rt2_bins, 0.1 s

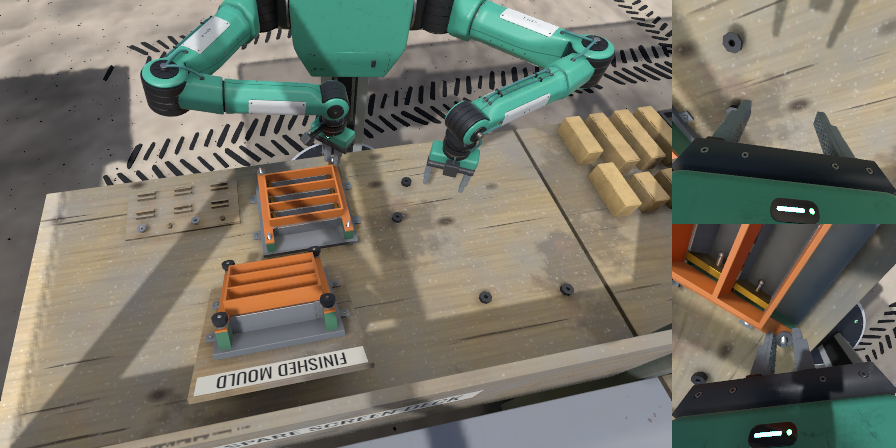R 411 -48 73, 0 0 -100, -56 -83 0, 21. L 528 239 115, 0 0 -100, 29 96 0, 81. Base. Camera 1188 -58 953, -54 2 -84, 1 100 1

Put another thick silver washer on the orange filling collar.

0 128 128 128 128 128 128 255 128 128 128 128 128 128 68 128 128 128
